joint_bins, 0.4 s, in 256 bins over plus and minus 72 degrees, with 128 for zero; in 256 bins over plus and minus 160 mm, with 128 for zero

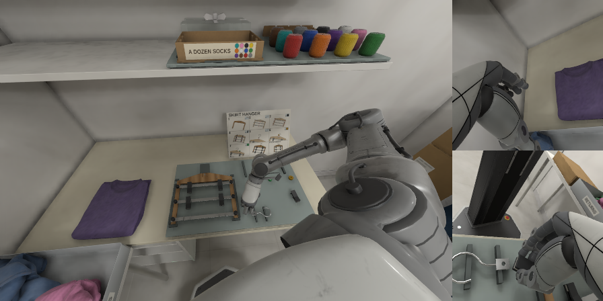R joints 41 74 -83 124 97 -47 -80, 338 -288 831, -1 -2 -100, -54 84 -1, 19, tips 16 34 134, 26 68 136, 7 69 134, -12 47 60. L joints 1 76 13 136 65 -82 42, 496 449 1171, 0 0 -100, -100 0 0, 104, tips 9 10 133, 25 -112 135, 6 -113 135, -11 -113 131. Torso joints 835. Base. Head -29 46. Camera 125 -38 1535, 61 -33 -72, -48 -88 0

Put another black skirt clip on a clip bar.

104 115 139 139 50 145 234 9 127 127 128 128 128 128 128 128 128 128 128 128 128 128 128 128 128 128 128 255 128 128 128 128 128 128 128 128 128 128 128 128 128 128 128 128 128 128
